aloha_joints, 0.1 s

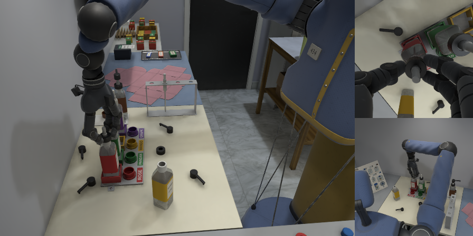R joints 111 14 -118 79 -72 24 -75, 890 -33 195, 0 -1 -100, -66 -75 1, 26, tips 0 -24 176, 15 24 177, -15 25 178. Torso joints 689. Base. Camera 848 684 710, -22 -80 -55, -96 26 0
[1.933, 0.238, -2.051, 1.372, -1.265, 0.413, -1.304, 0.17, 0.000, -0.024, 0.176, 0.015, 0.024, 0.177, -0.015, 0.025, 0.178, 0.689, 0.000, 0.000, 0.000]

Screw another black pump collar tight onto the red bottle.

[1.895, 0.248, -1.988, 1.350, -1.331, 0.377, -0.867, 0.07, 0.000, -0.016, 0.174, 0.015, 0.019, 0.176, -0.015, 0.018, 0.176, 0.689, 0.000, 0.000, 0.000]
